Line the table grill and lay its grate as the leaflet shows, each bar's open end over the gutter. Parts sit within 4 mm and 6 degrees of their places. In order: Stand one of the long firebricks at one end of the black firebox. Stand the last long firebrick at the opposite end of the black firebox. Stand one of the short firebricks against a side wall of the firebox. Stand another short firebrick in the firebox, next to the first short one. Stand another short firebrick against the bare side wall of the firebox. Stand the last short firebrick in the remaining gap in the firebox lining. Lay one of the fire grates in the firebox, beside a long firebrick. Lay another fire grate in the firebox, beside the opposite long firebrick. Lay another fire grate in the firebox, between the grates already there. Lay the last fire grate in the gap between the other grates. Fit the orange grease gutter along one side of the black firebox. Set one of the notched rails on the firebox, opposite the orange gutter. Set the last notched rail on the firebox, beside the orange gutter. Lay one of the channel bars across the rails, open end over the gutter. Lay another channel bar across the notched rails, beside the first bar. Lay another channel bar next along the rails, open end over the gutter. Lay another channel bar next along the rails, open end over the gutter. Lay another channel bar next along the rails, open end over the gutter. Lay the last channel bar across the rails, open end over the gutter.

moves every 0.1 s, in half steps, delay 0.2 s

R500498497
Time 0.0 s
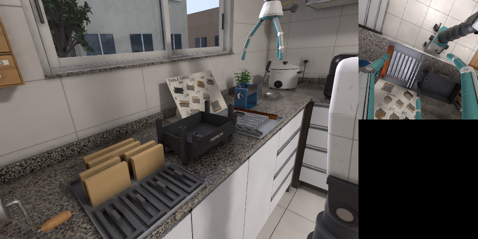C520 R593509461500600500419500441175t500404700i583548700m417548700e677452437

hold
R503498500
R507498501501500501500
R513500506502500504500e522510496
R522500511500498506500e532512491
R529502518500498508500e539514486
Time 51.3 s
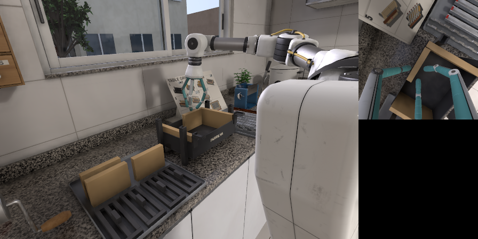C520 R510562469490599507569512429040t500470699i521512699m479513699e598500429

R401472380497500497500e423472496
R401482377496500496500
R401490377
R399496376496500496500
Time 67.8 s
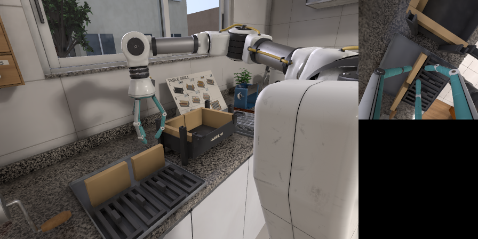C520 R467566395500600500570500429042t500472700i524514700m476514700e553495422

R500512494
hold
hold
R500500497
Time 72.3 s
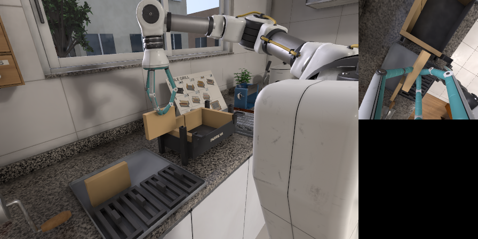C520 R482543404500600499570499429013t500478699i506505696m493505696e565487424

R621458575
R623466575e620502500
R623474575499500499500t500523492e621500493
R625478576e620504489
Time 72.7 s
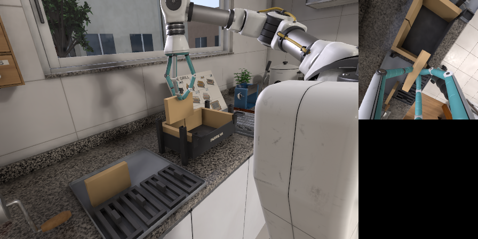C520 R500535415501600499570498429013t500478699i506505696m493505696e583485425

R624486575e613516488
R622494576500498497500e607528488
R621508575e603536487
R618524572500500497500e595542486
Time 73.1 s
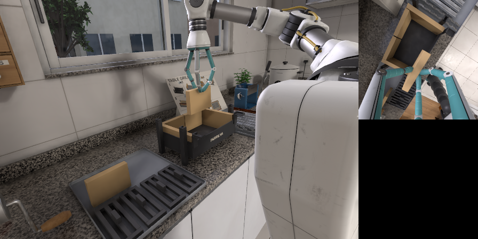C520 R522533429501600498570498429013t500478699i506505696m493505696e605487424

R603542562e588546485
R578560545e573546487
R550560528e552536490
R526550513e532526494
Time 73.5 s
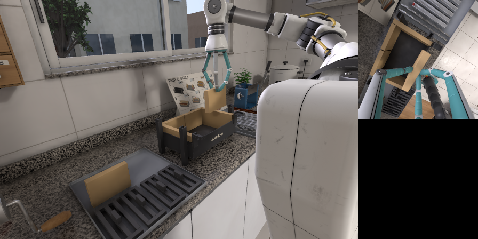C520 R537538439502600497570497429013t500478699i506505696m493505696e616491422

R511532502e518520497
R501516499e508512499
hold
hold
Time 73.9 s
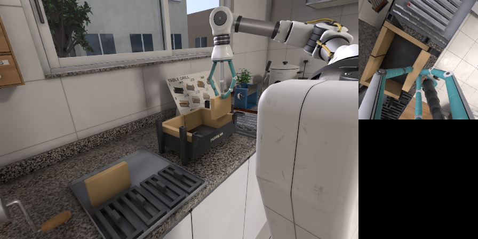C520 R542546442502600497570496429013t500478699i506505696m493505696e622496421

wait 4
R500494494
hold
hold
hold
R500496494
R501500493501500501500
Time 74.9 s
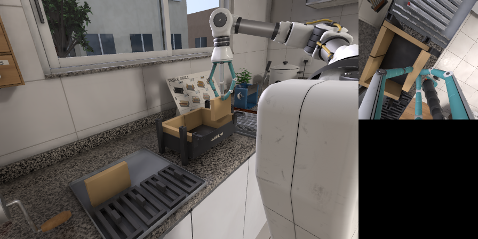C520 R542547442502600497570496429013t500478699i506505696m493505696e622497421

R502504491
R504508490
R502514491500502503500
R501518493
R498528496
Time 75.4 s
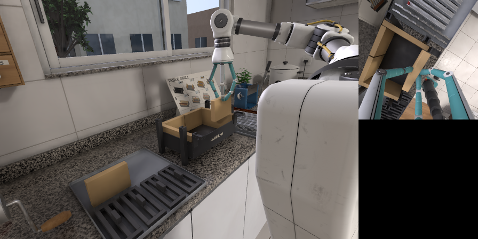C520 R542548441502600498570497429013t500478699i506505696m493505696e623497421

R498536496
R498548496
R500558497
R504568496
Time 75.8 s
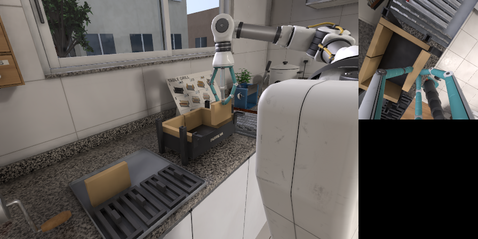C520 R542552441501600498570498428013t500478699i506505696m493505696e625499421

R504570496
R508564494
R507554495
R507538495
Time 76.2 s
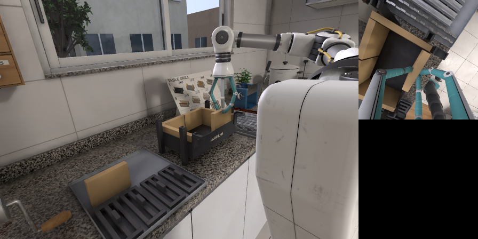C520 R542564441501600498570498428013t500478699i506505696m493505696e627504421

R504526496
hold
R501504496
hold
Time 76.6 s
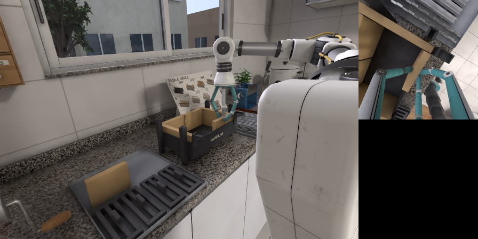C520 R543571441501600498570498428013t500478699i506505696m493505696e628507420

hold
hold
R500500497t500518494i500490498m500490498
Rt500506498i500496499m500496499
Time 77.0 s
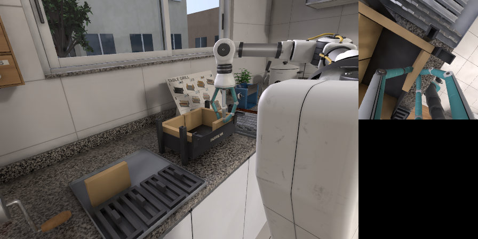C520 R543572440501600498570498428013t500478699i506505696m493506696e628507420

Rt500499500i501500500m499500500
Rt500499500i502500500m499500500
Rt500499500i503501500m498501500
Rt500498500i503501500m497501500
Rm497501500
Ri502500500m497500500
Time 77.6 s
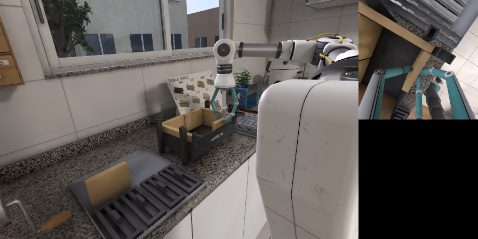C520 R543572440501600498570498428017t500475699i508507696m492507696e628507420

R498494496t500501500i501500500m499500500
R498484496t500503500
R498470496t500501500i504502501m496502501e500486497
R496444496t500498500i511505502m490504502
R490422491t500497500i512505502m489505502
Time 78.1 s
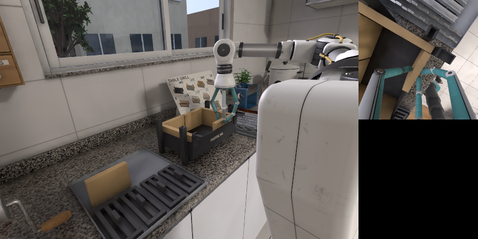C520 R544572440501600498570498428021t500475699i510508696m490508696e628507420

R472414478i509504502m492504502
R448418459m495502501
R420436440i502501501
R398454425501498499500
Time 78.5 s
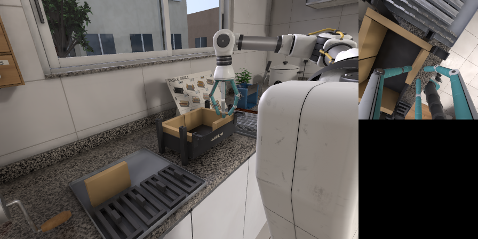C520 R542562440501600498569498428038t500473699i522513698m479513698e627503420

R386472415e405464526
R380484409t500499500e399464523
R377492410501500501500e393464518
R375496408
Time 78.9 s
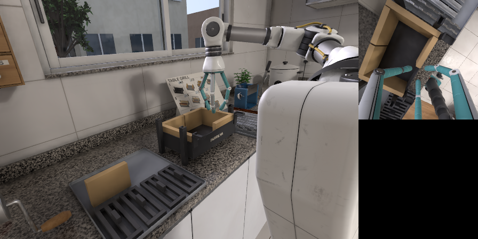C520 R527554429502600498570498429041t500473699i523514699m476514699e610495425

R377498410
R377498410
R378498408
R377498407
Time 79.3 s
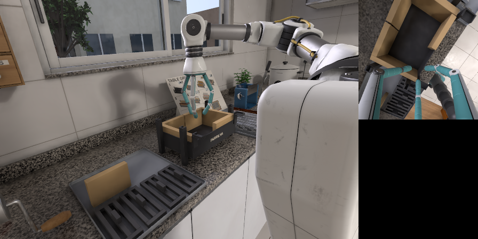C520 R510553417501600499570498429042t500472699i523514699m476514699e596491427

R378498408e373478484
R375500408501500501500
R377500410
R378504408
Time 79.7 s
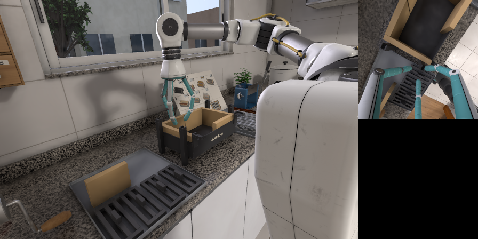C520 R489553402501600499570498429042t500472699i523514699m476514699e570487425

R378508408
R378512408
R378518408
R380524409502498504500
